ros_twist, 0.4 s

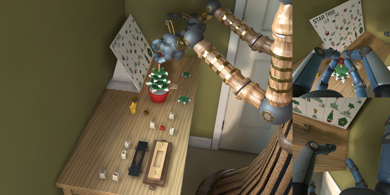R 587 -418 207, 59 -21 -78, -32 -95 1, 47, tips 0 -33 179, 144 0 160, 0 33 179, -146 0 157. L 586 -77 283, 70 -43 -57, -3 -82 58, 23, tips 0 20 175, 17 0 174, 4 -22 176, -21 4 176. Base. Camera 68 1177 1034, 34 -72 -60, -91 -42 0

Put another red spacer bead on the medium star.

right_twist: {linear: {x: 0.000, y: 0.000, z: 0.000}, angular: {x: 0.00, y: 0.00, z: 0.00}}
right_gripper: {position: 0.047}
right_thumb: {thumb_x: 0.000, thumb_y: 0.000, thumb_z: 0.000}
right_index: {index_x: 0.000, index_y: 0.000, index_z: 0.000}
right_middle: {middle_x: 0.000, middle_y: 0.000, middle_z: 0.000}
right_ring: {ring_x: 0.000, ring_y: 0.000, ring_z: 0.000}
left_twist: {linear: {x: 0.001, y: -0.003, z: -0.040}, angular: {x: 0.00, y: 0.00, z: -0.02}}
left_gripper: {position: 0.008}
left_thumb: {thumb_x: 0.000, thumb_y: 0.000, thumb_z: 0.000}
left_index: {index_x: 0.000, index_y: 0.000, index_z: 0.000}
left_middle: {middle_x: 0.000, middle_y: 0.000, middle_z: 0.000}
left_ring: {ring_x: 0.000, ring_y: 0.000, ring_z: 0.000}
cmd_vel: {linear: {x: 0.000, y: 0.000}, angular: {z: 0.000}}
